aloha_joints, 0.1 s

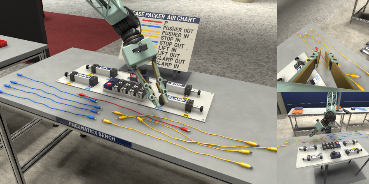R joints 19 59 73 -47 63 -27, 850 -510 110, -27 -60 -75, -64 70 -32, 21. Torso joints 167. Camera 128 -725 567, 80 34 -49, 41 -91 3
[0.326, 1.038, 1.267, -0.824, 1.096, -0.465, 0.12, 0.167]

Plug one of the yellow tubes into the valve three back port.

[0.334, 1.041, 1.224, -0.728, 1.137, -0.395, 0.12, 0.167]
